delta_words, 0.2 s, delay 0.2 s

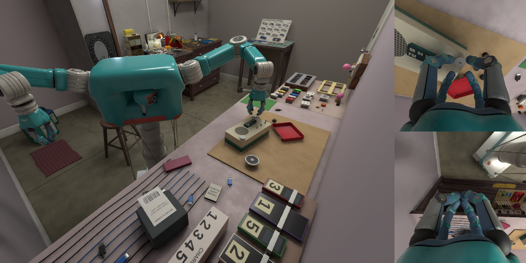R -561 421 521, 1 100 0, 99 -1 16, 5, tips 0 -9 124, 9 0 124, 0 9 123, -9 0 123. L 286 492 813, 0 100 -1, -40 1 92, 33, tips 0 23 123, 24 0 123, 0 -23 123, -24 0 123. Base. Camera 598, -1 60 80, 100 2 0

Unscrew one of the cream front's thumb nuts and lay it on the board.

R right 0 close 1t500500500i500500500m500500499r500500500 L left 1 down 23 cw 5 open 1t500500500i500500500m500500500r500500500 B500500500
